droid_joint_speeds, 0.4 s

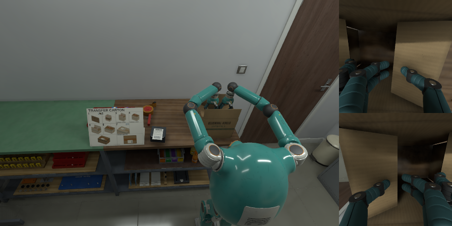R joints 103 27 -65 57 92 -101 -39, 549 -18 214, -1 2 -100, -4 100 2, 24, tips 0 -20 145, 12 22 147, -12 21 147. L joints 103 41 -72 70 99 -97 -36, 545 100 214, -1 0 -100, -4 100 0, 24, tips 0 20 145, 12 -21 146, -12 -21 147. Torso joints 481. Base. Camera -530 503 1135, 75 -5 -66, -3 -100 4

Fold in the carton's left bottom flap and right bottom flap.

[0.08, 0.00, 0.04, -0.08, 0.03, -0.09, -0.04, 0.13, 0.000, -0.116, -0.016, 0.000, 0.082, -0.001, 0.000, 0.082, -0.001, 0.24, 0.02, 0.05, -0.23, 0.15, -0.24, -0.12, 0.67, 0.000, 0.013, 0.000, 0.000, -0.005, 0.000, 0.000, -0.005, 0.000, 0.001, 0.000, 0.000, 0.000]
